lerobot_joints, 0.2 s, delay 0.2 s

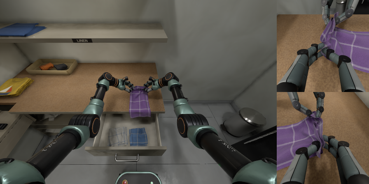R joints 45 -3 47 43 -72 2, 708 -51 869, 31 68 -66, 95 -22 21, 0, tips 0 -6 146, 12 4 147, -12 4 148. L joints 45 -3 47 43 -71 3, 709 49 869, 31 -68 -66, -95 -23 -21, 0, tips 0 7 146, 12 -4 148, -12 -4 147. Torso joints 705. Base. Head 0 48. Camera 134 0 1465, 67 0 -75, 0 -100 0
{"right_j1.pos": 44.7, "right_j2.pos": -2.7, "right_j3.pos": 46.7, "right_j4.pos": 43.3, "right_j5.pos": -71.6, "right_j6.pos": 2.3, "right_grip.pos": 0, "right_thumb_x.pos": 0.0, "right_thumb_y.pos": -5.6, "right_thumb_z.pos": 146.4, "right_index_x.pos": 11.5, "right_index_y.pos": 4.3, "right_index_z.pos": 147.4, "right_middle_x.pos": -11.5, "right_middle_y.pos": 4.1, "right_middle_z.pos": 147.8, "left_j1.pos": 44.7, "left_j2.pos": -3.1, "left_j3.pos": 46.9, "left_j4.pos": 42.6, "left_j5.pos": -71.4, "left_j6.pos": 3.1, "left_grip.pos": 0, "left_thumb_x.pos": 0.0, "left_thumb_y.pos": 6.5, "left_thumb_z.pos": 146.1, "left_index_x.pos": 11.5, "left_index_y.pos": -3.8, "left_index_z.pos": 147.7, "left_middle_x.pos": -11.5, "left_middle_y.pos": -3.7, "left_middle_z.pos": 146.5, "t1.pos": 705.5, "forward.pos": 0.0, "left.pos": 0.0, "turn_left.pos": 0.0, "pan.pos": 0.0, "tilt.pos": 48.0}

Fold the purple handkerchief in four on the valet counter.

{"right_j1.pos": 45.7, "right_j2.pos": -2.6, "right_j3.pos": 44.8, "right_j4.pos": 43.8, "right_j5.pos": -70.6, "right_j6.pos": 0.2, "right_grip.pos": 0, "right_thumb_x.pos": 0.0, "right_thumb_y.pos": 22.1, "right_thumb_z.pos": 129.2, "right_index_x.pos": 11.5, "right_index_y.pos": -17.5, "right_index_z.pos": 135.2, "right_middle_x.pos": -11.5, "right_middle_y.pos": -19.7, "right_middle_z.pos": 134.6, "left_j1.pos": 46.0, "left_j2.pos": -2.9, "left_j3.pos": 44.4, "left_j4.pos": 43.3, "left_j5.pos": -70.4, "left_j6.pos": 0.5, "left_grip.pos": 0, "left_thumb_x.pos": 0.0, "left_thumb_y.pos": -6.7, "left_thumb_z.pos": 139.9, "left_index_x.pos": 11.5, "left_index_y.pos": 8.3, "left_index_z.pos": 142.4, "left_middle_x.pos": -11.5, "left_middle_y.pos": 4.6, "left_middle_z.pos": 142.3, "t1.pos": 705.3, "forward.pos": 0.0, "left.pos": -0.1, "turn_left.pos": 0.0, "pan.pos": 0.0, "tilt.pos": 48.0}
